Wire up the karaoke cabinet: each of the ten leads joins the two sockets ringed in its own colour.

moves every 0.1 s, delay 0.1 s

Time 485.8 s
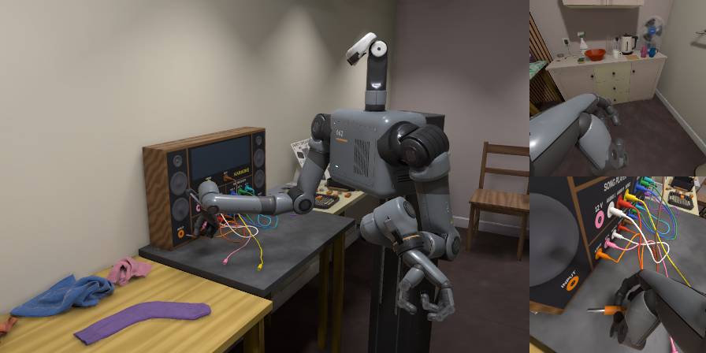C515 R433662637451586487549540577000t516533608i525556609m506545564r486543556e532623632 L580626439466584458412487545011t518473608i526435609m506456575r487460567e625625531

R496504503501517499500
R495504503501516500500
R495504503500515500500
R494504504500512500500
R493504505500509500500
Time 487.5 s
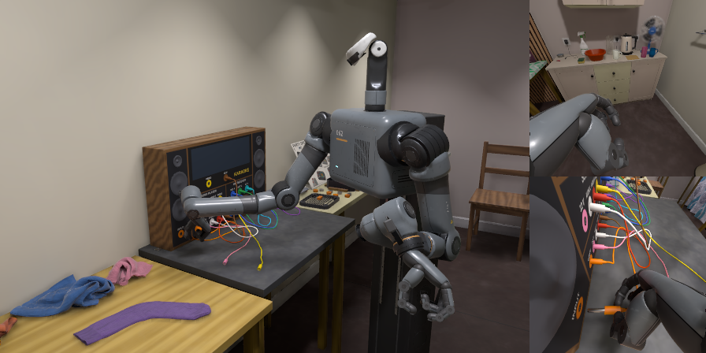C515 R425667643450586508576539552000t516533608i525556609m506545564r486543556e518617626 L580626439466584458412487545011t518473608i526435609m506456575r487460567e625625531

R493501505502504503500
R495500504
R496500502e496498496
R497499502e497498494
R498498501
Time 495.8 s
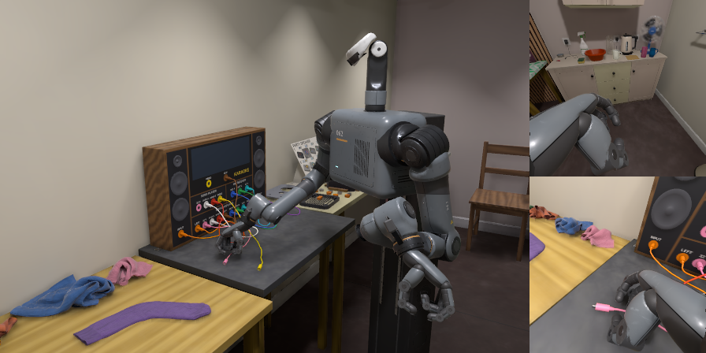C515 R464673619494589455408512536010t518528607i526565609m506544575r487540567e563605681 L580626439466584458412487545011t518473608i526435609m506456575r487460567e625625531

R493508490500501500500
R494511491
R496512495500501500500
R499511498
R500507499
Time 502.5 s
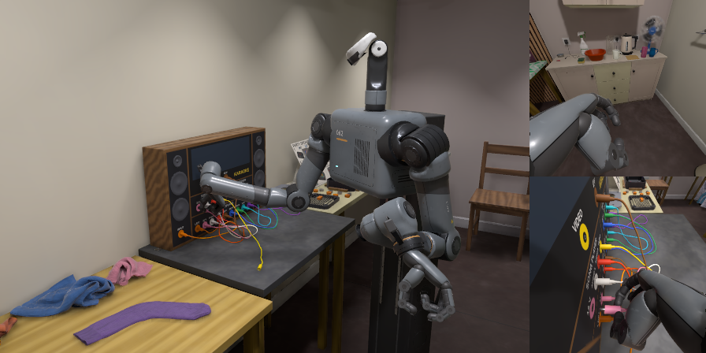C515 R436647669442581513572543555001t516533607i525556609m506545563r486542556e530622635 L580626439466584458412487545011t518473608i526435609m506456575r487460567e625625531

hold
hold
R497501503501502501500
R494502505501504501500
R494501505500503501500e493498494
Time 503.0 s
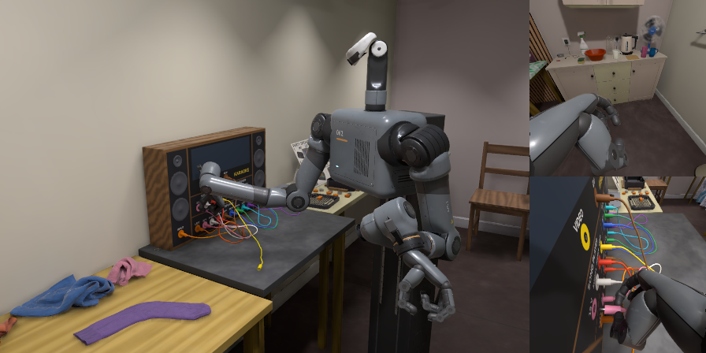C515 R435647670442580515573543554001t516533607i525556609m506545563r486542556e529622635 L580626439466584458412487545011t518473608i526435609m506456575r487460567e625625531

R495500504t502508497i499492496e494499492
R496500503i499491495e495499494
R496500502t502510496e496499495
R496499502501500501500t503511496i499489494e498499497
R497498503502500502500t503512495i499488493
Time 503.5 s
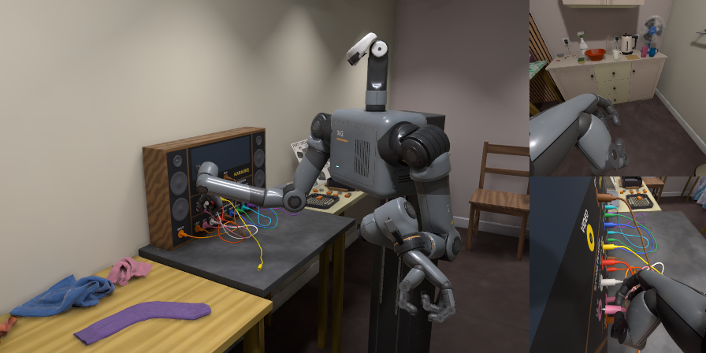C515 R434647672442580516574543552000t515534607i525556609m506545563r486542556e526621632 L580626439466584458412487545011t518473608i526435609m506456575r487460567e625625531

R496497502502500503500
R496497502502500503500t504511495
R496497502
R496497502
hold
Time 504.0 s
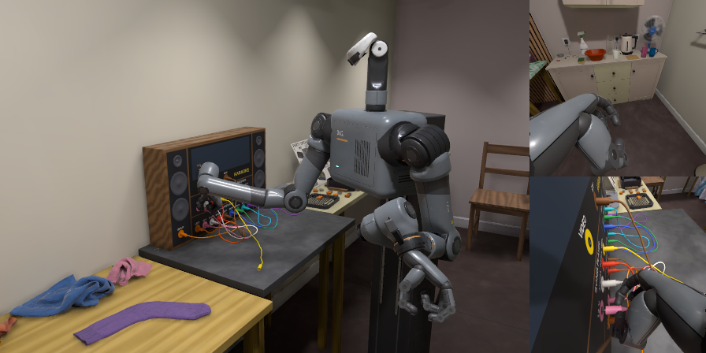C515 R433646672439577519573545552000t514535607i525556609m506545563r486542556e527621632 L580626439466584458412487545011t518473608i526435609m506456575r487460567e625625531

hold
hold
R495497502501501501500t506516492i499483489
R493496502501502501500t506521488i498479485
R492497502500502501500
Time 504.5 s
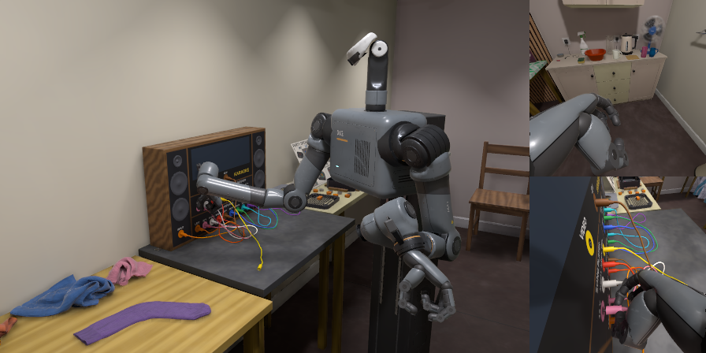C515 R433646672439577521574544551000t514536607i525556609m506545563r486542556e527621632 L580626439466584458412487545011t518473608i526435609m506456575r487460567e625625531

R491497502500503501500i498478484
R491497502500503501500
R490497502501502501500
R490498502501502501500
R490498501 L499500500
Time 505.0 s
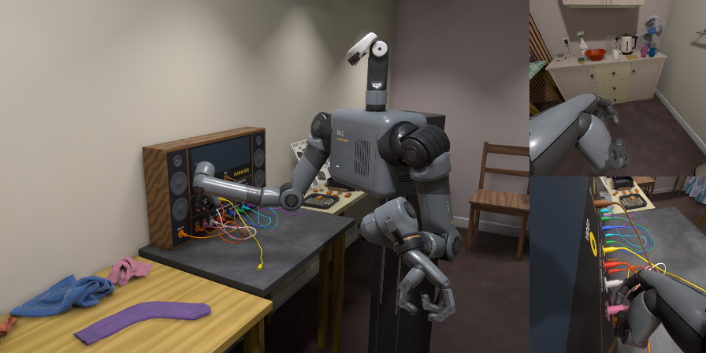C515 R431645674441577525577544546000t512538605i525557610m506545563r486542557e523619631 L580626439466584458412487545011t518473608i526435609m506456575r487460567e625625531

R490497501500500501500
Re493497496
hold
L498500500
hold
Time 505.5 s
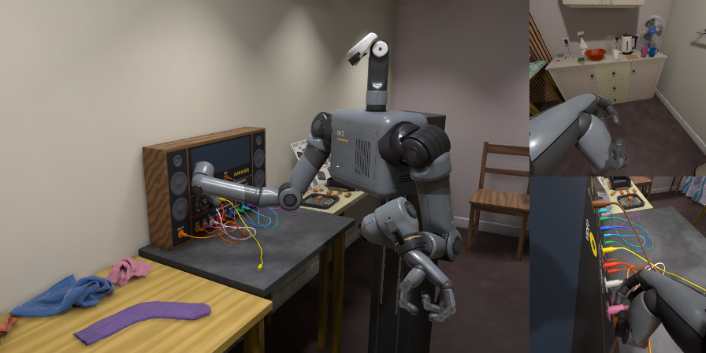C515 R431645674441577525578545545000t511539605i525557610m506546564r486542557e522619630 L580626439466584458412486545011t518473608i526435609m506456575r487460567e625625531

hold
R495499500t509518490
R500500499t508512494i499484489m500499502r500500502
R501500499t505500500i500497496m500500506r500498506 L497500500
R500499499t506491503i501507499m500498508r500499506
R499497499t504490503i501508500m500500507r500499506
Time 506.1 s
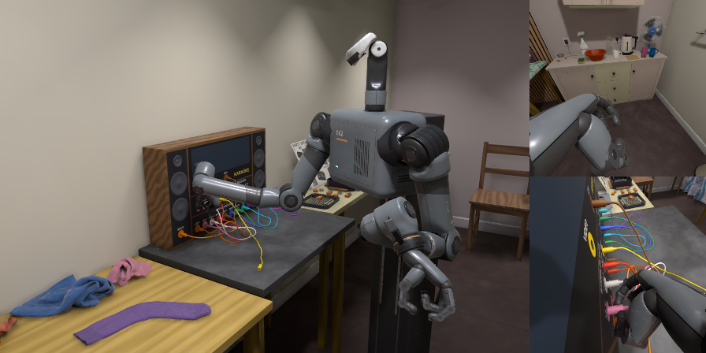C515 R431646673440576525577545545000t512537606i525557609m506545566r487542559e523620629 L580626439466584457411487545011t518473608i526435609m506456575r487460567e625625531

R500495499t504490502i501507500m500500508r500499506
R503492498t501496500i500505500m500500507r500499504
R507489497i500501500m500500505
R514487493500498500500t500501499i500499500m500500501
R519485488500494499500m500500498 L500500500
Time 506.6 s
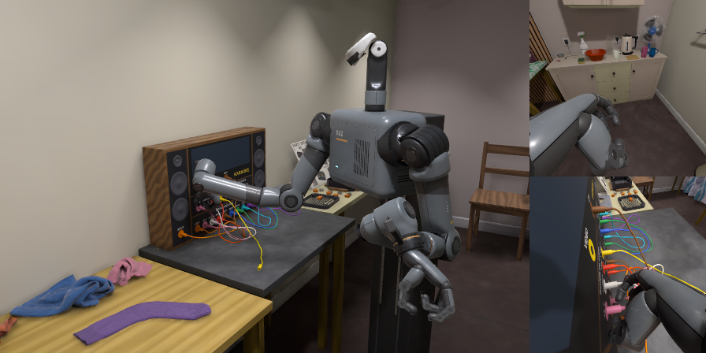C515 R432642672440576525577545546012t518527608i526566609m506544577r487540567e524620629 L580626439466584457411487545011t518473608i526435609m506456575r487460567e625625531

R522486485501488497500 L501500500
R522490485503484496500
R522493486505483495500
R522494486506484494500
R521497485507484494500e527506509
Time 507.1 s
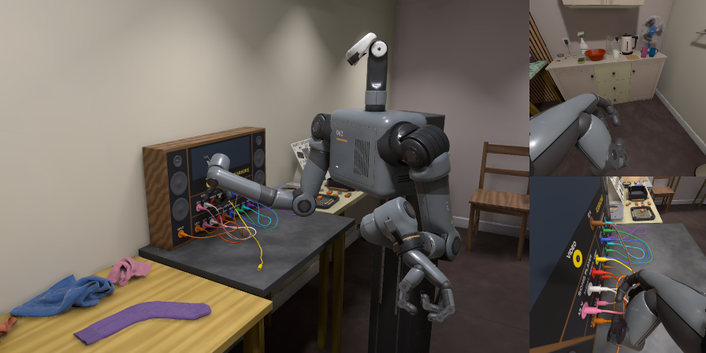C515 R443636666439578516568540562010t518528608i526565609m506544575r487540567e536625628 L580626439466584458412487545011t518473608i526435609m506456575r487460567e625625531

R520500483508485494500e527505511
R519501484510485494500e527503509
R518503484510485495500e527502509
R517504483510486496500
R517505483511485496500
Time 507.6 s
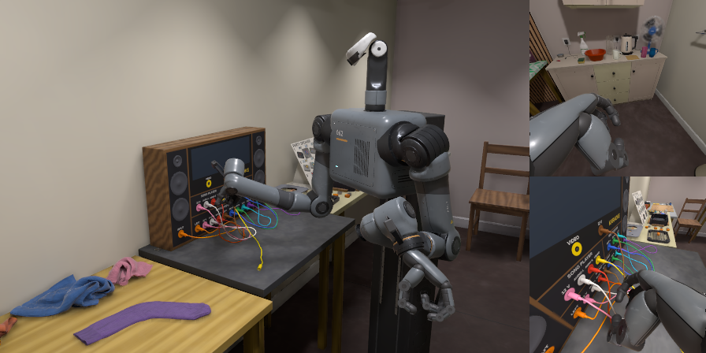C515 R454635657445582512549521585010t518528608i526565609m506544575r487540567e551627634 L580626439466584458412487545011t518473608i526435609m506456575r487460567e625625531

R516506483511485497500
R516507483511485498500
R516507482510484498500e527494522
R516508482508484499500e522490532
R516509482507484500500e522488531
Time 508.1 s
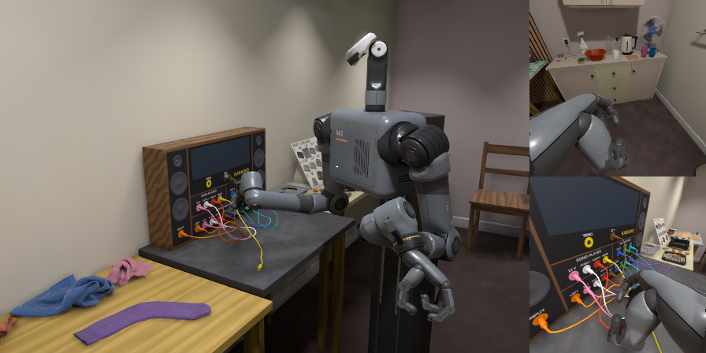C515 R465639646446583513520497598010t518528608i526565609m506544575r487540567e567626642 L580626439466584458412487545011t518473608i526435609m506456575r487460567e625625531

R517510481506483499500e525488523
R517510481503482499500e528488514
R516509480501482499500
R516509480500482499500
R516510481498482498500
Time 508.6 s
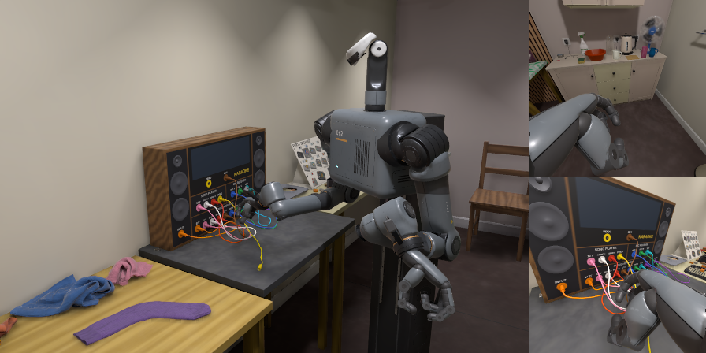C515 R474644635444583503487488598010t518528608i526565609m506544575r487540567e580619654 L580626439466584458412487545011t518473608i526435609m506456575r487460567e625625531

R516510482496482496500
R515509482495482496500
R515509482495482495500e510482522
R515509481495482494500e506483521
R514510482496483494500e504484519
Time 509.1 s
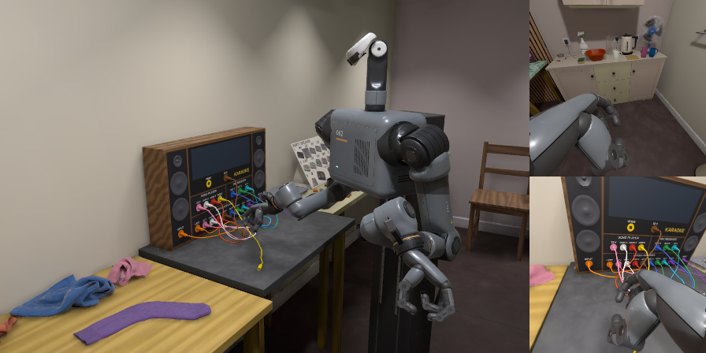C515 R482649625451585482457495590010t518528608i526565609m506544575r487540567e589609665 L580626439466584458412487545011t518473608i526435609m506456575r487460567e625625531

R514511483496483494500e501485518
R514512483496483493500
R514514483497482493500
R513516484498482495500
R512519485499482496500
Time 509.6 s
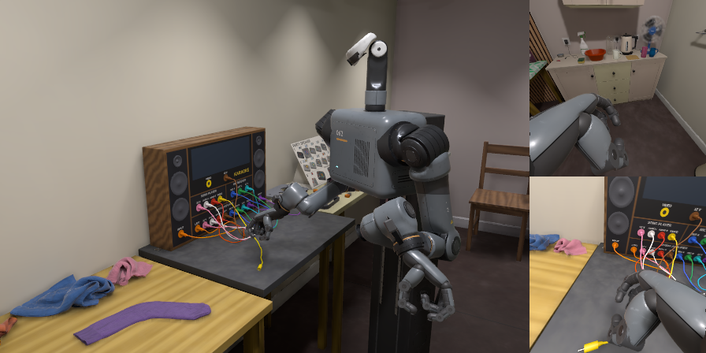C515 R491655614471588462430507571010t518528608i526565609m506544575r487540567e589602675 L580626439466584458412487545011t518473608i526435609m506456575r487460567e625625531

R509521487500483497500e486492515
R506523491501484499500e485495512
R504523496500490500500e492499505
R502519499
R500512499500500500500
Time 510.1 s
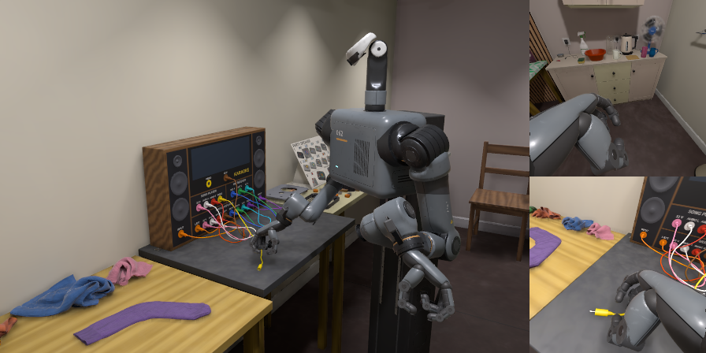C515 R497668607490589456411512544010t518528608i526565609m506544575r487540567e583599681 L580626439466584458412487545011t518473608i526435609m506456575r487460567e625625531

R500507499
R500504500
R500502501
hold
R500500500
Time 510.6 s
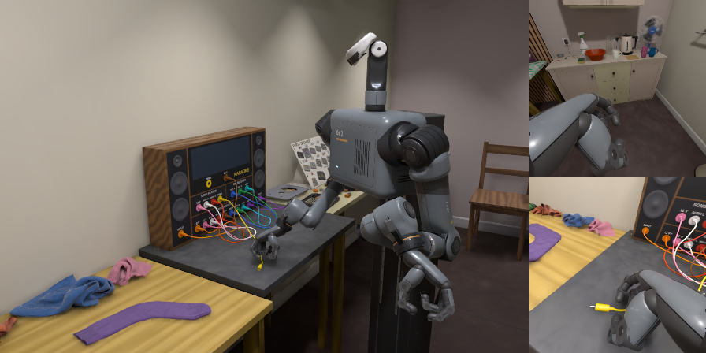C515 R497672607490589456411512544010t518528608i526565609m506544575r487540567e583601679 L580626439466584458412487545011t518473608i526435609m506456575r487460567e625625531

hold
hold
R497502496
R493505492500499500500
R492509491
R493512492500499500500
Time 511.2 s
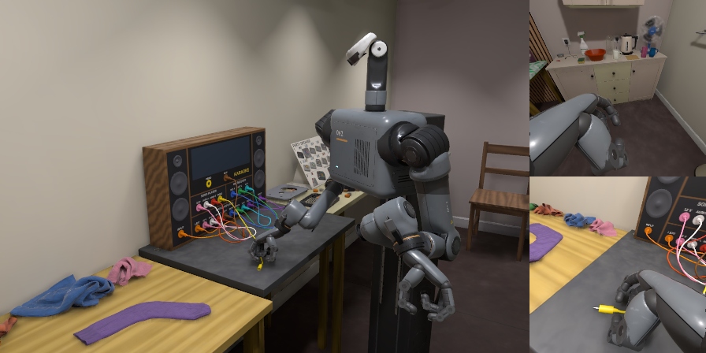C515 R495674605490589456411512544010t518528608i526565609m506544575r487540567e582603678 L580626439466584458412487545011t518473608i526435609m506456575r487460567e625625531

R495512495500498500500
R498511498
R500507500e497501500
hold
hold
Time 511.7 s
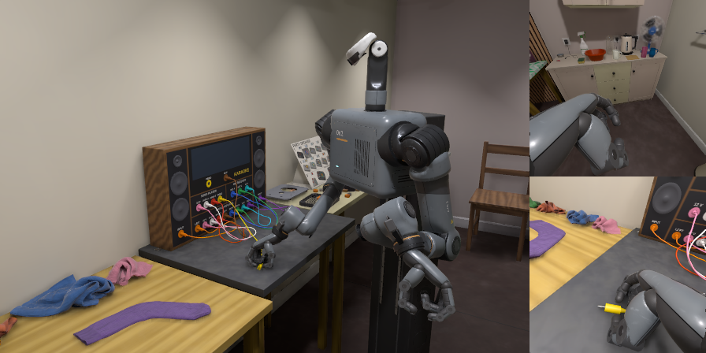C515 R493679603490589456410511542010t518528607i526564608m506544575r487540567e579606676 L580626439466584458412487545011t518473608i526435609m506456575r487460567e625625531

Rt500502500i500498501
Rt500504500i500496501
hold
Ri500495500
Rt499502500i499495500
hold
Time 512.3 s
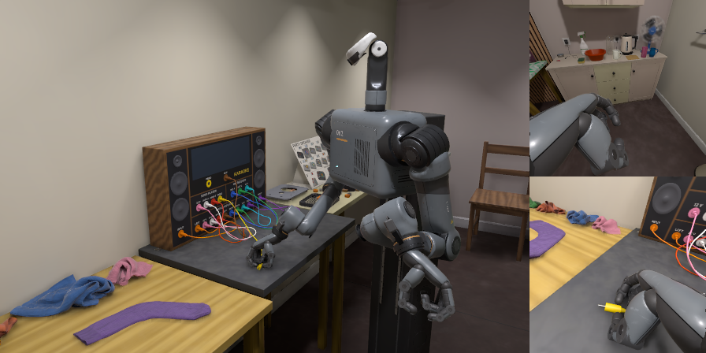C515 R493679603490589456410511542005t518531607i525560609m506544575r487540567e579606676 L580626439466584458412487545011t518473608i526435609m506456575r487460567e625625531

Rt499500500i500500501
Ri500498499m500500499r500500499
Rt500503499i500496498m500500497r500500497
Rt500506498i499494497
Rm500500497r500500497
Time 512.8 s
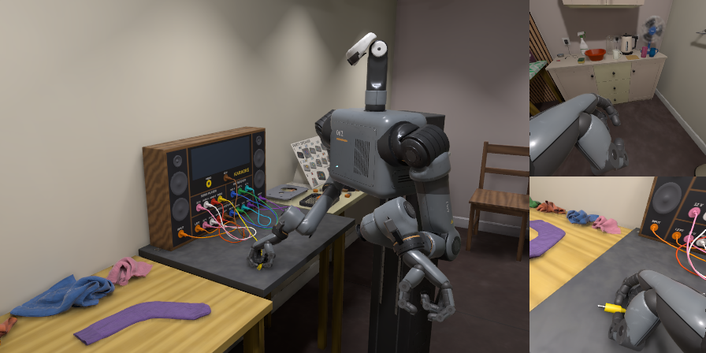C515 R493679603491589456410511542002t518532607i525557608m506544574r487540566e579606676 L580626439466584458412487545011t518473608i526435609m506456575r487460567e625625531

Rm500500497r500500497
Rm500500497r500500497
Rm500500497r500500497
Rm500500497r500500497
hold
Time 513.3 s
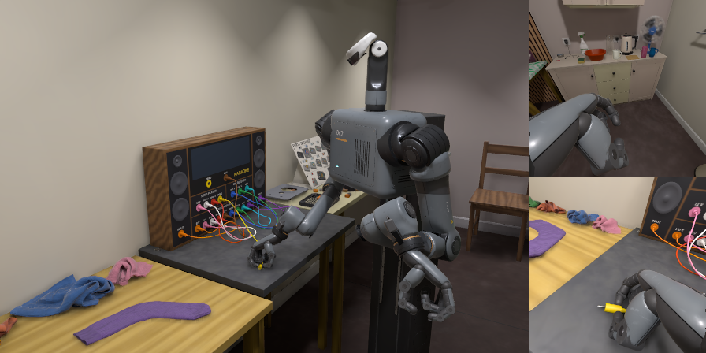C515 R494679602491589456410512542001t518533606i525556608m506544569r487540561e579606676 L580626439466584458412487545011t518473608i526435609m506456575r487460567e625625531

R500501501t500507498i499494497m500500497r500501498
R500496501t501510496i499491495m500500497r500501498
R500489501500501500500t501511496i499490495
R500478501500506500500t502507498i500493497m500501498r500501498
R501469502499511500500t502504499i500496499e510499497
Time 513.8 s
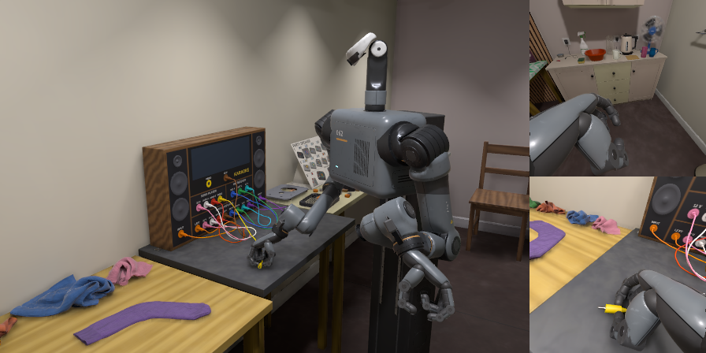C515 R494676603491589456410512543000t516533606i525555608m506544565r487541558e579605676 L580626439466584458412487545011t518473608i526435609m506456575r487460567e625625531

R500466505499515500500t502505499i500495498r500501499e512500494
R498466509500517500500t502507498i500493497r500501500
R496468514500518501500t502508497i499492496
R495471518500519501500t502509496i499491495
R494474522501519502500t502511495i499490494e510504489
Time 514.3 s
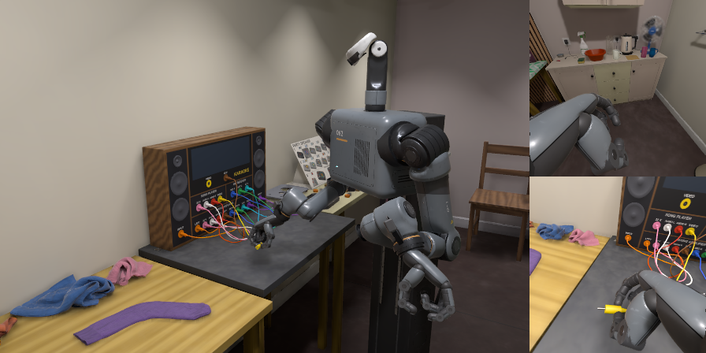C515 R493659607478589459426512566001t516533607i525556609m506545564r486543556e586606672 L580626439466584458412487545011t518473608i526435609m506456575r487460567e625625531

R493476525501518503500t503512495
R493479526501518503500i499490494
R493481527502518502500
R492482529502519502500e500509488
R492482529502519502500e496510488
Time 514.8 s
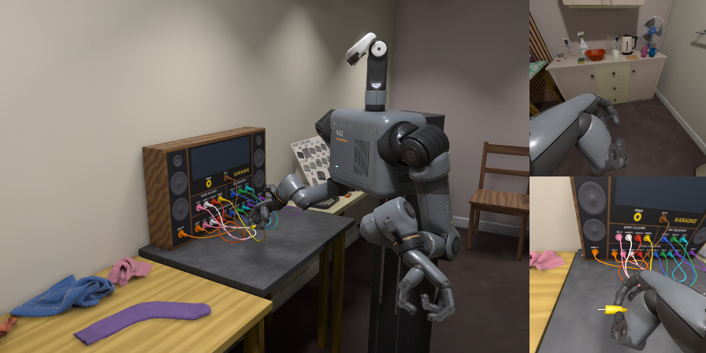C515 R488646621462588471453509588000t516534607i525555609m506545564r486543557e591608665 L580626439466584458412487545011t518473608i526435609m506456575r487460567e625625531

R492483529502518502500e494511486
R492484529502518501500e491513485
R492483528501518501500e487514485
R491483528500518501500e484514485
R491483529499519501500e480514485
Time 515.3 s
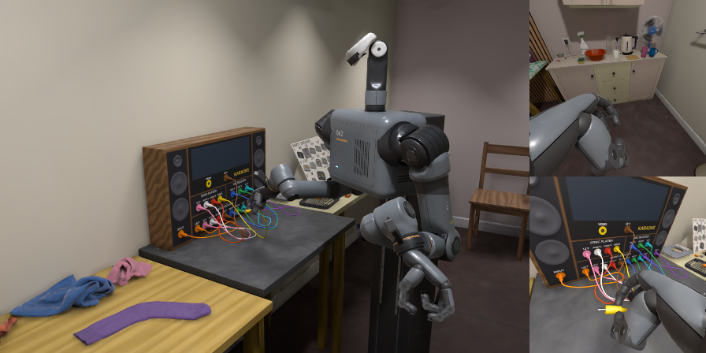C515 R483636638452587488486506599000t516534607i525555609m506545564r486543557e588614658 L580626439466584458412487545011t518473608i526435609m506456575r487460567e625625531

R491483529499519500500t503510496i499491495
R491484529498518500500t504511495i499490494
R489484529497518500500
R487486529497518501500e465511490
R485488528497518501500
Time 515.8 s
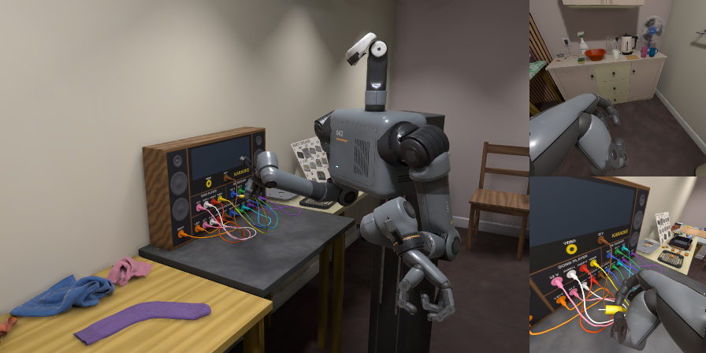C515 R478627655450586502521510597000t516534607i525555609m506545564r486543557e575622650 L580626439466584458412487545011t518473608i526435609m506456575r487460567e625625531

R482489529496518502500e459510479
R479492528496518502500e455510465
R476497525496518502500e454505466
R474501522497518502500e454499476
R472504521498518503500e457495486
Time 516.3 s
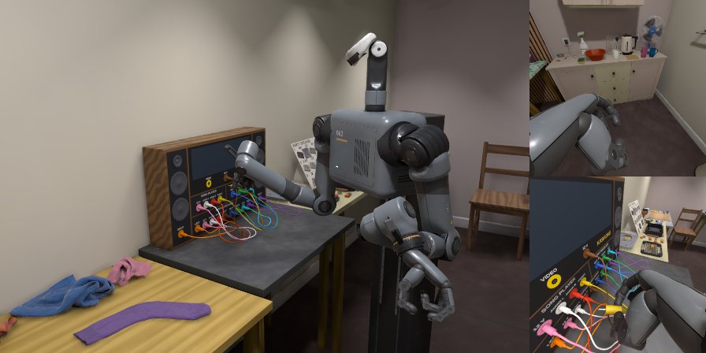C515 R469622669450586511549518585000t516534607i525555609m506545564r486543557e552627637 L580626439466584458412487545011t518473608i526435609m506456575r487460567e625625531

R470506520498518503500
R470506519499516502500
R473506517500513502500 L500500500
R479504513500508501500
R486501509
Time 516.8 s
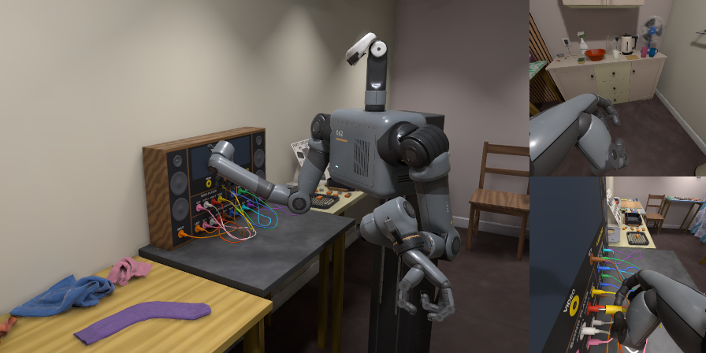C515 R452625681452584524574525562000t516534607i525555609m506545564r486543557e530622633 L580626439466584458412487545011t518473608i526435609m506456575r487460567e625625531

R493500506t503509496i499491495
R496500503t503506498i499494497m500500499
R498500501t503505498i500495497
R499500501
hold
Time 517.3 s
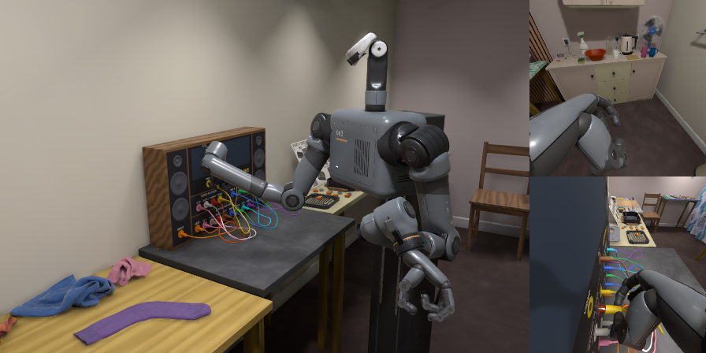C515 R447626684453585525576525560001t516533608i525556609m506545563r486543557e526621634 L580626439466584458412487545011t518473608i526435609m506456575r487460567e625625531

hold
hold
hold
R498501502501501501500
R495502505501501502500
R495501505501501502500
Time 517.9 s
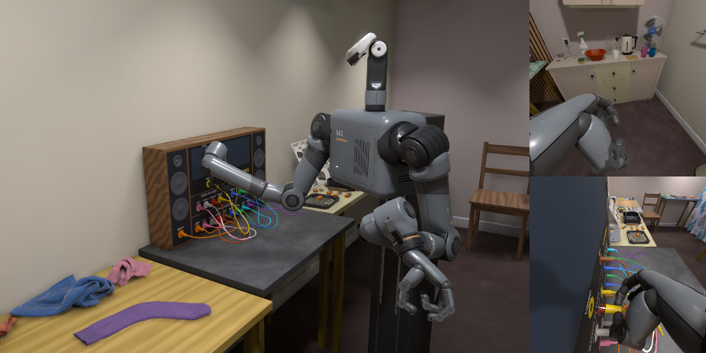C515 R447626685452584526576525560001t517533608i525556609m506545563r486543557e526621634 L580626439466584458412487545011t518473608i526435609m506456575r487460567e625625531

R496500504e496498497
R497500503e495498494
R497500501e495498494
R498498501501500502500e499500496
R499496501502500503500
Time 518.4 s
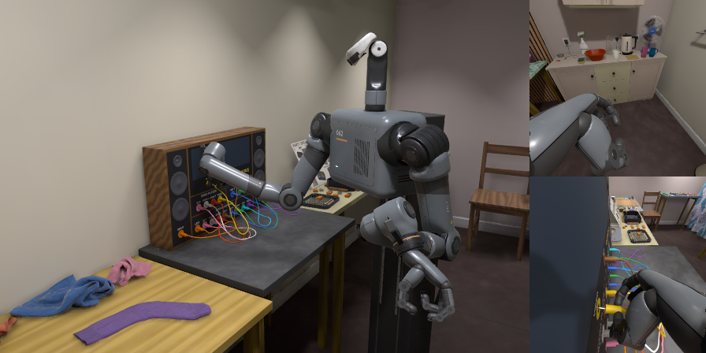C515 R444626687451583527576526560001t517533608i525556609m506545563r486543557e524620632 L580626439466584458412487545011t518473608i526435609m506456575r487460567e625625531

R499495501503500504500
R499495501503500504500t502507497i499494497
R499497501502500503500t502508497i500492496
Rt502506498i500494498
Ri500494497
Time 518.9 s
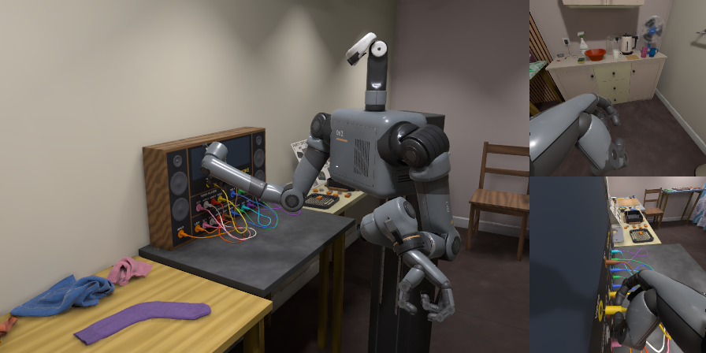C515 R444624687446579530574528561001t516533607i525556609m506545563r486543557e526621631 L580626439466584458412487545011t518473608i526435609m506456575r487460567e625625531

Rt502508497i499493496
Rt502509496i499491495
Rt502510496i499490495
R500499500t503511495i499489494
R499499500t504515493i499486492m500500501
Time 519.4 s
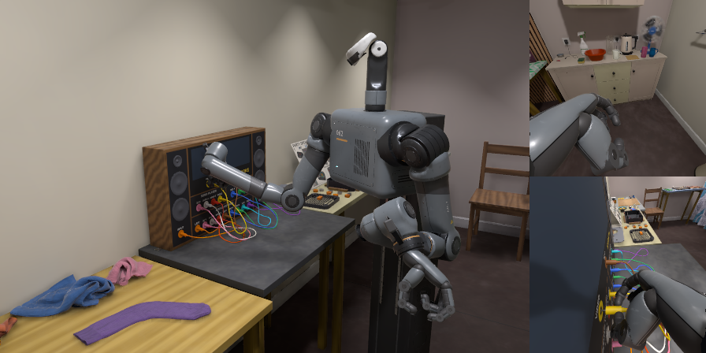C515 R444624687446578530574528561000t516533608i525555609m506545563r486543557e526621631 L580626439466584458412487545011t518473608i526435609m506456575r487460567e625625531

R498499500500502500500t505521488i498481486
R496498501500503501500t505523487i498479485
R494498501501504501500t506522487
R493498500501504501500
R492499500501503501500
